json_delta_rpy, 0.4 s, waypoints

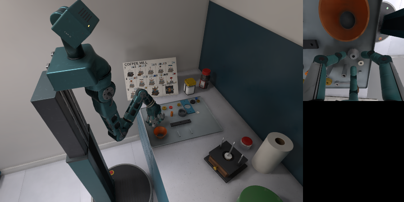R 341 123 52, 1 0 -100, -88 48 -1, 45, tips 0 -31 153, 27 16 153, -26 15 152. Base. Camera 191 -666 991, 13 72 -68, 98 -21 -4

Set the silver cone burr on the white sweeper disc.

{"arm": {"position": {"x": 0.2, "y": -1.7, "z": -32.7}, "rotation": {"roll": 0.1, "pitch": 0.6, "yaw": 0.0}, "index": {"index_x": -0.5, "index_y": 0.1, "index_z": -0.1}, "middle": {"middle_x": -0.3, "middle_y": -0.3, "middle_z": -0.1}}}
